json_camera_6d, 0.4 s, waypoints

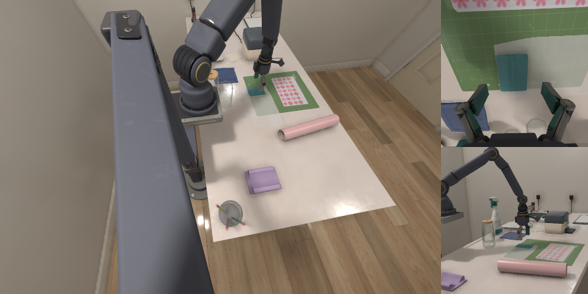R 216 -360 844, 0 47 88, 16 87 -46, 96. Camera 637, 0 -47 -89
{"arm": {"position": [0.216, -0.360, 0.844], "rotation": [0.987, -0.139, 0.075, 0.158, 0.873, -0.461], "gripper": 0.096}}

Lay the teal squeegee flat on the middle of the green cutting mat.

{"arm": {"position": [0.215, -0.337, 0.897], "rotation": [0.987, -0.139, 0.076, 0.159, 0.856, -0.492], "gripper": 0.096}}
